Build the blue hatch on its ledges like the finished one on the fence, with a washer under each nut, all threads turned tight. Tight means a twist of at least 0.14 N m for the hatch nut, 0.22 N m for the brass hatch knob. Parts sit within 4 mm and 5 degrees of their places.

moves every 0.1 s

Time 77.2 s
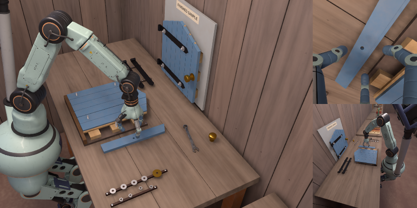C541 R479753502502600495456506590075t500454646i540523647m461523647e411637520

hold
hold
R500506501
R499513501499501500500
R499517501
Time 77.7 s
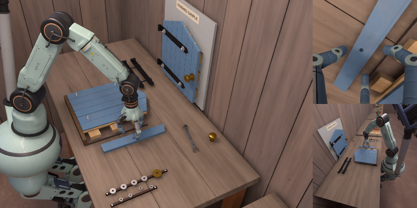C541 R479756502502600494457507590075t500454646i540523647m461523647e412638520

R499519501
R499516501
R500511500
R500507500
R500502500
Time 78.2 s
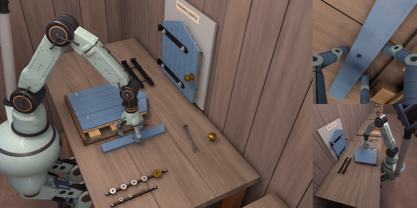C541 R479763503502600494457507590075t500454646i540523647m461523646e416640520

hold
Rt500512500i490494500m510494500
hold
Rt500512500i490494500m510494500
Rt500502499i499499499m501499499
Rt500505498i496496498m504496498
Rt500509497i492494497m508494497
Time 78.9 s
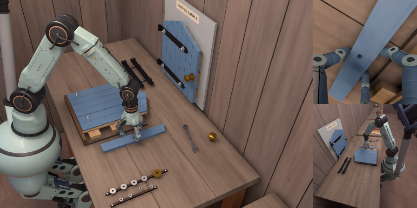C541 R479763503502600494457507590063t500460647i534521646m467521646e416640520

R500498500i491494498
R500493500i492494498m508493498
R500486500
R500479500m505494499
R498469501
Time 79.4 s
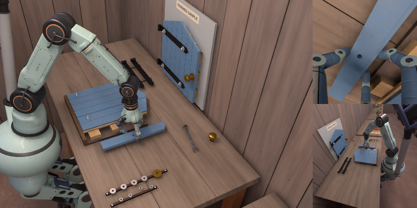C541 R479757503502600494457507590056t500461647i529520645m472520645e413638520

R494459504
R482461512
R467474522
R460489526
R462498525
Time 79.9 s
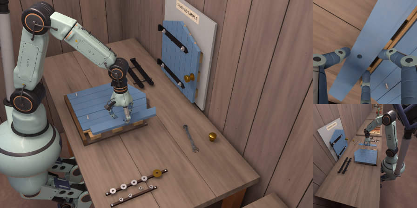C541 R466742511503600493457507590056t500461646i528520645m472520646e394630524

R472505519501499501500
R486511510
R496511503
R500506500500500500500
hold
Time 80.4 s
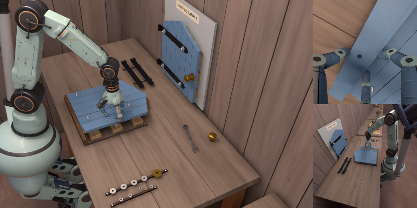C541 R458745516503600494456507590056t500461646i528520645m472520646e389628525

hold
hold
R500502500501500501500
R500504500
R500504500501500501500
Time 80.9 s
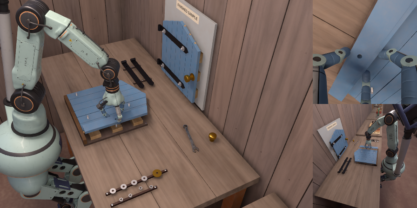C541 R458746516502600495456505590056t500461646i528520645m472520646e390629525

R500505500
R500507500
R500508500
R500509500
R501509500
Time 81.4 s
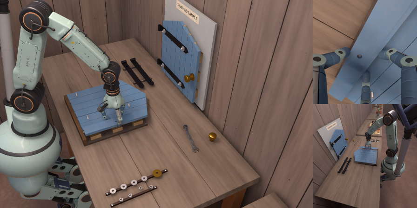C541 R458750516501600495456505590056t500461646i528520645m472520646e394630525

R501505500
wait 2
Rt500505499i498497499m502497499
Rt500501500i501500500m501500500
Rt500498500i502501500m498501500
Rt500496500i504502500m496502500
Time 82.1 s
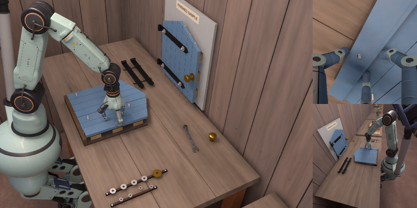C541 R458752516501600496456505590058t500459647i529521645m472521646e395630525

Rt500496500i504502500m495502500
Rt500498500
hold
hold
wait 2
R500497500
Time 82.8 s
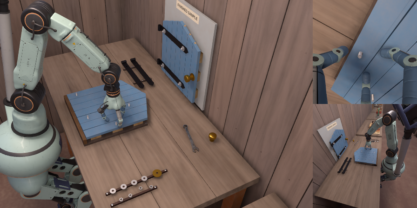C541 R458752516501600495456505590066t500456647i533523645m468522645e395630525

R500492500
R500486500i503500501m497501501
R500482500i504500501m496500501
R500484500i504500501m495500501
R500490500
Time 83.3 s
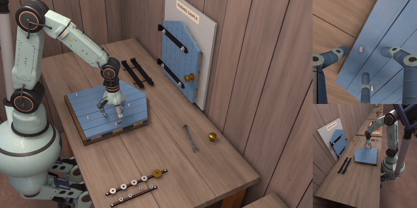C541 R458745516501600495456505590070t500456647i536522646m464523646e390628525

R500494500i502500500
Rm499500500
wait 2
Rt500498501i502501501m498501501
Rt500489503i510505503m490505503
Rt500478503i521512503m478512503
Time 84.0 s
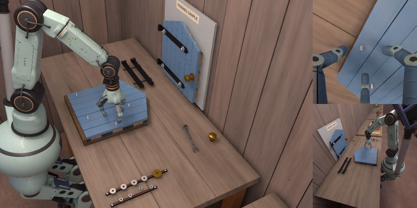C541 R458743516501600495456505590078t500453648i541524648m460524648e389628525

Rt500467500i528516500m472516500
Rt500476498i524514497m476514497
Rt500482496
hold
hold
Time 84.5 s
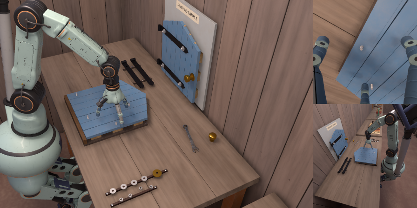C541 R458743516501600495456505590142t500418647i570541647m430541647e389628525

Rt500499500
Rt500501500
R501500502500501500500t500514500i489494500m510494500
R501500507500503500500t500513500
R502500517500507500500t500511500i490494500m509494500
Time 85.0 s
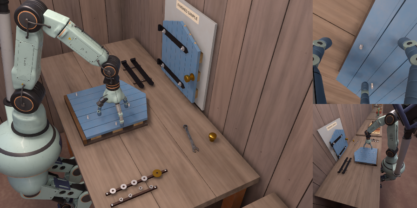C541 R459743517501600495458505591129t500428647i562536647m437536647e389628525

R503500528501511499500t500507499i491494499m508495499
R504501537502514499500t500506500i490494500m509495500
R505500542502516499500t500505500i490494500m509495500
R505500544502517499500t500506500i489494500m510494500
R505500545502518499500t500507500i490494500m510494500
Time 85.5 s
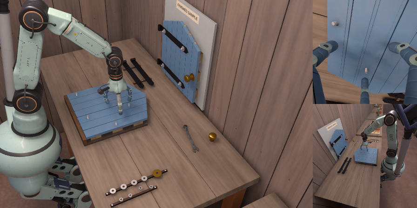C541 R461743537502600496484504599102t500437647i549528647m449529647e391629527

R505500545502518499500t500508500i490494500m510494500
R505500546502518499500t500508500i490494496m510494499
R505500545502518499500t500508500i490494492m510494494
R505500544503518499500t500509500i489494488m510494491
R505500545503518499500t500509500i495497494m508496491
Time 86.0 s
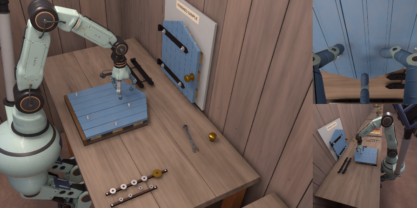C541 R463743562503600498519502598069t500449647i532519639m465520642e397632533

R505500545502518499500t500512494i496498494
R505500544502517499500t500512491m503498495
R505500544503517499500t500511488
R505500544503518499500t500511496i492495496m509495495
R505500545503518499500t500499501i500500501m501500499
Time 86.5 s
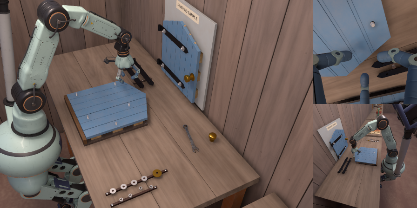C541 R466743587504600500551498586048t500467636i527516633m472516634e404637542

R505500545502517500500t500500499i501501501m499501500
R505501544502517500500
R505501544503518499500
R505500545503518499500t500500498
R504500545503518500500t500500499
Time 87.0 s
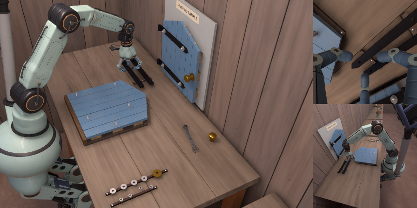C541 R469743612505600501577495564050t500467635i528517634m472517634e410645555

R505502544503517500500
R505511538502515500500
R503525527502511500500
R502529515501506499500
R501521506501502499500
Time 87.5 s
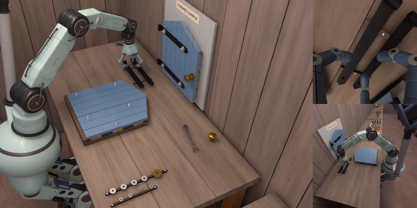C541 R471752630505600502590494544050t500467634i528517634m471517634e415656567

R500512501
hold
hold
hold
R500506500
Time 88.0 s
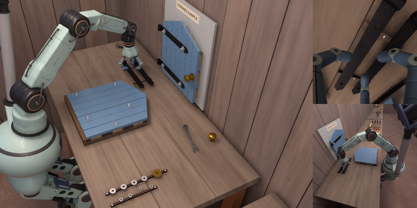C541 R471755630506600503590493544050t500467634i528517634m471517634e416657568

R500512500
R500517500
R501518500
R501516500
R500512500
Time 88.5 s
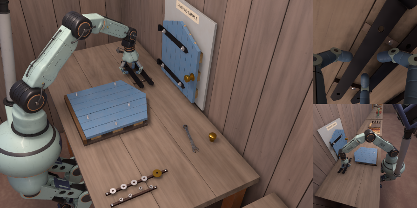C541 R471763630506600503590493544050t500467634i528517634m471517634e418660570

R500506500
hold
hold
Rt500512499i490494499m510494499
hold
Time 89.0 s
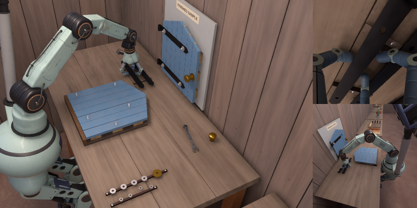C541 R471765630506600503590493544041t500471634i525515634m475515634e418661570

Rt500507499
Rt500495499i500499499m505496499
Rt500504498i498497498m502497498
Rt500509496i495495496m504496496
Rt500514495i491494495m506495495
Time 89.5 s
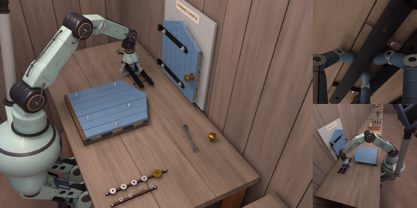C541 R471765630506600503590493544035t500472634i520514633m480514633e418661570

Rt500513494i490493494m508493494
R500497500t500512495i492492495
R500493500m506492496
R500487500i496492497
R500481500
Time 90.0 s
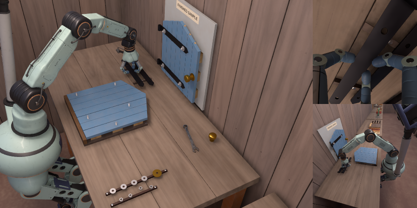C541 R471761630506600503590493544030t500473635i516513631m483513631e417660569

R499471497
R498461493t500512493i497492497m503493498
R496464481499500501500
R493478465499500502500
R490490454499500503500i498491497m503492497
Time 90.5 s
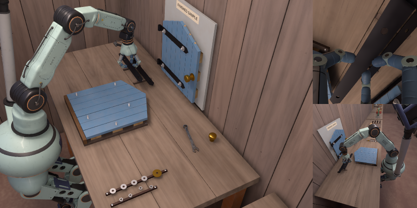C541 R469746619504600503590495544031t500473635i517513632m483513632e412650561

R489496449498500503500
R489498449498500503500
R489498450498500503500i494494496m506494496
R490498449498500503500
R490498449
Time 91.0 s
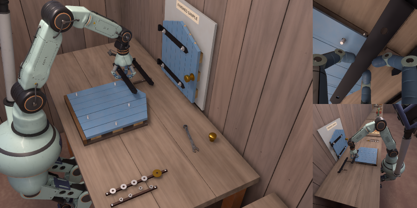C541 R463745590500600500590500544030t500473635i516514631m484513631e406639545

R490501452498500502500
R491504458498500503500
R494508471
R497511486
R499510496
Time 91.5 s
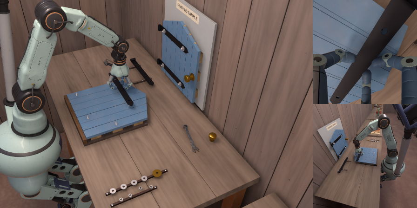C541 R459749574497600499590503544029t500473635i515514631m484514631e402635538

hold
hold
hold
hold
hold
R500501500499500502500
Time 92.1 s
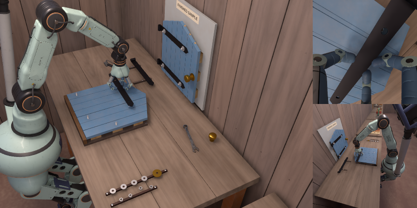C541 R459750574497600499590504544029t500473635i515514631m484514631e402635539

R500503499498500503500
R500505499497500503500i496492496m504493496
R500505500
R500505500499500501500
R499505500
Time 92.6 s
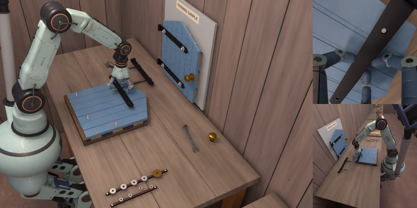C541 R459753574493600495589509544029t500473635i515514631m485513631e406637541

R500506500
R500506500
R500504500
hold
hold
R500500500t500506497i498496498m502496498
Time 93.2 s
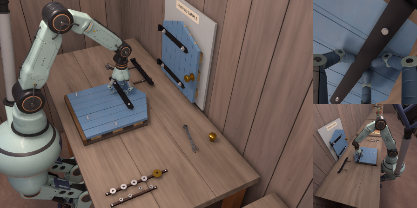C541 R459755574493600495589509544029t500473635i515514631m485513631e407638542

Rt500500499i499500500m501500500
Rt500498500i502501500m498501500
Rt500496500i504502500m496502500
Rt500493500i510504500m490503500
Rt500495499i510502501m490502501
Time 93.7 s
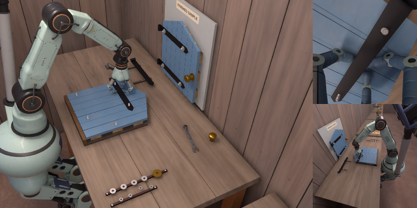C541 R459755574493600495589509544034t500470634i517515631m482515631e407638541

Rt500498498i508501501
Rt500501498m496500501
R500497500i504499501m498500501
R500492500t500501500i504499502
R501483503i502500501m499500501
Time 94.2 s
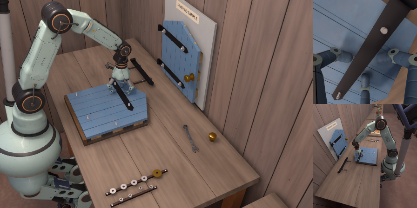C541 R459754574493600495589509544048t500467632i528516632m473516632e406637541

R503473508
R508473519500500499500t500500501i500501501m498500501
R514485534501500498500m499500501
R518496544502500498500m499500501
R519501548502500497500
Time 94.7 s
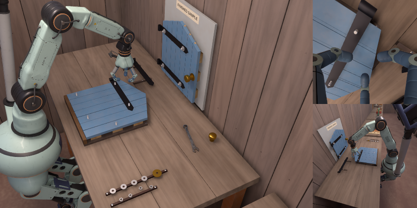C541 R465744588495600496590506544049t500467633i528517634m472516633e407639545

R519503548502500497500
R519504547502500497500
R519504548503500497500
R519503548503500497500
R519504547502500496500
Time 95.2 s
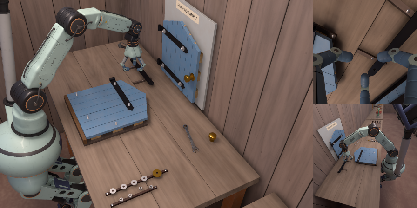C541 R475745615500600500590500544049t500467634i528517634m471516634e416652559

R519507546502500496500
R517512543503500497500
R515517536503500497500
R511518524
R505516512
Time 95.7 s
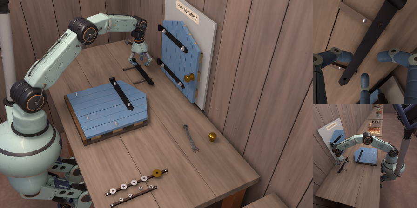C541 R484752636505600502590495544049t500467634i528517634m471516634e423669573

R501510504
R500504500
hold
hold
hold
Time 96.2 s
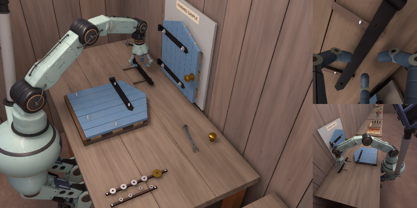C541 R484755637505600503590494544049t500467634i528517634m471516634e424670574

R500506500
R500513500
R501517501500500499500
R501518501
R500517500
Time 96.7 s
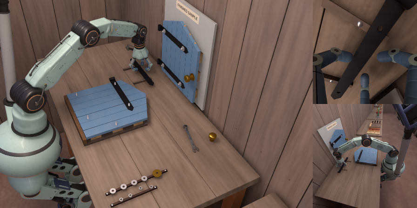C541 R484762637506600503590493544049t500467634i528517634m471516634e424672575

R500512499
R500506500
hold
hold
Rt500506499i495497499m505497499
Rt500512499i490494499m510494499
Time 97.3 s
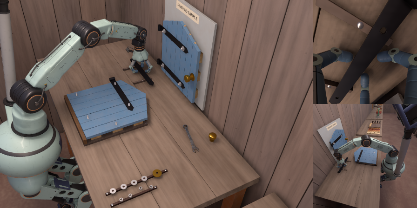C541 R484765637506600503590493544048t500468633i528516634m472516634e425674575

hold
Rt500496500i500499499m505497499
Rm505495498
Rt500506497i496496497m503496497
Rt500512496i492495496m505496497
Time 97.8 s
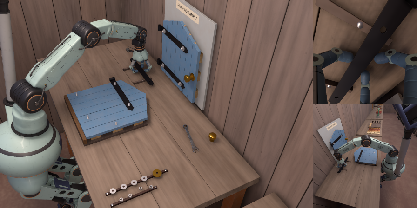C541 R484765637506600503590493544038t500469634i524513633m480512633e425674575

Rt500515495i488493495m507496496
R500499500i491493495m507494495
R500496500i494492496
R500492500i495493497m506493496
R500484500
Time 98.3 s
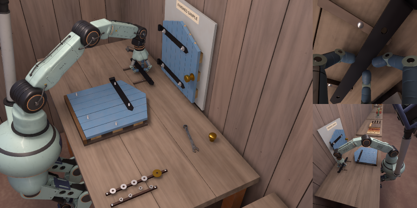C541 R484763637506600503590493544030t500473634i517514631m484514631e425673575

R499476499
R492468493
R484465485499500501500
R475471476
R467481469499500502500
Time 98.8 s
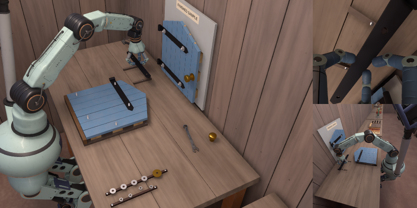C541 R480749632506600503590494544030t500473634i516514631m484514631e418660568

R462489465
R462495465499500502500
R462498464499500503500
R462499464499501503500
R462499465498501502500
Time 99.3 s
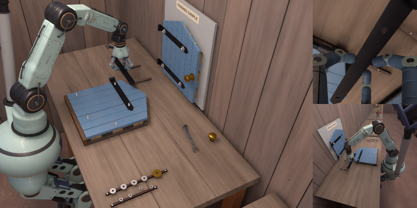C541 R457746611503600502590497544030t500473634i516514631m484514631e405641553

R462498465498500502500
R461498464
R462498465499500503500
R462498465
R463498465498500502500
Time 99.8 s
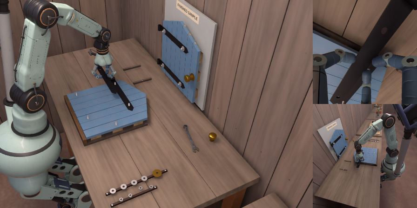C541 R436745591500600500590500544030t500473634i516514632m484514631e391631537

R466498468498500502500
R470499473499500502500
R479499481499500502500
R488499489
R495499495
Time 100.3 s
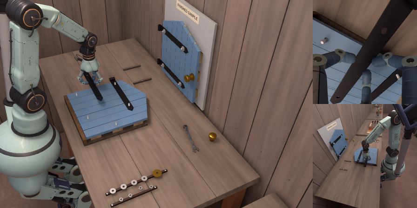C541 R422745578498600499590503544030t500473634i516514632m484514632e382627527

hold
hold
hold
hold
hold
B495496500
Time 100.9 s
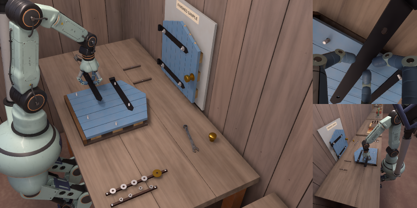C541 R421745578497600498590503544030t500473634i516514632m484514632e382627526

B488488500
B480480500
B474474500
B471471500
B471472500
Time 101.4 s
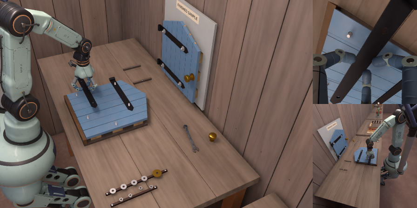C541 R417745565497600498590503544030t500473634i516514632m484514632e376627512

B475475500
B481481500
B489489500
hold
hold
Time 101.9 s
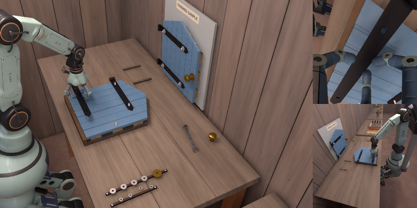C541 R412745550497600499590503544030t500473634i516514632m484514632e372627500

hold
hold
hold
hold
hold
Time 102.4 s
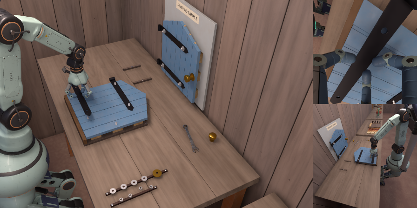C541 R412745551497600498590503544030t500473634i516514632m484514632e372627500

R500504500
R500509499
R500511498
R500510499
R500506500
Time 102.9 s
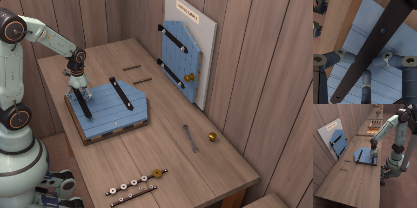C541 R412750551497600498590503544030t500473634i516514632m484514632e375627502

hold
hold
hold
R499500499500500502500
R499502499
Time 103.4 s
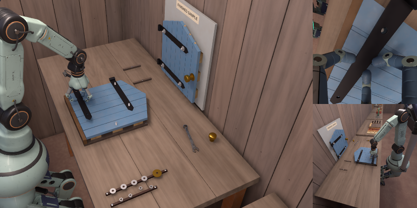C541 R412751550496600498590505544030t500473634i516514632m484514632e375628503

R499504499500499501500
R499504500500499501500
R500505500
R500506500
R500507500
